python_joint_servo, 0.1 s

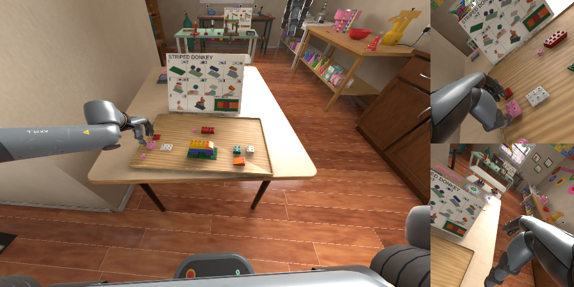R joints 109 65 -66 62 -102 95 -145, 644 -242 1152, 0 0 -100, 95 -30 0, 96, tips 17 -13 122, 29 106 123, 6 107 125, -18 107 121. L joints 95 90 -113 123 54 -37 66, 582 269 791, 1 0 -100, -99 12 -1, 38, tips 17 -19 123, 26 -74 124, 6 -74 124, -13 -40 67. Torso joints 469. Base. Camera 130 -4 1224, 68 -3 -73, -5 -100 0
right.servo_j([1.899, 1.140, -1.146, 1.080, -1.776, 1.653, -2.525])
right.gripper.move(0.096)
right.move_thumb(0.017, -0.013, 0.122)
right.move_index(0.029, 0.106, 0.123)
right.move_middle(0.006, 0.107, 0.125)
right.move_ring(-0.018, 0.107, 0.121)
left.servo_j([1.663, 1.578, -1.972, 2.146, 0.944, -0.649, 1.153])
left.gripper.move(0.038)
left.move_thumb(0.017, -0.019, 0.123)
left.move_index(0.026, -0.074, 0.124)
left.move_middle(0.006, -0.074, 0.124)
left.move_ring(-0.013, -0.040, 0.067)
torso.move(0.469)
base.move(0.000, 0.000, 0.000)

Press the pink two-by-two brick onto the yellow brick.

left.servo_j([1.630, 1.553, -1.970, 2.133, 0.894, -0.638, 1.197])
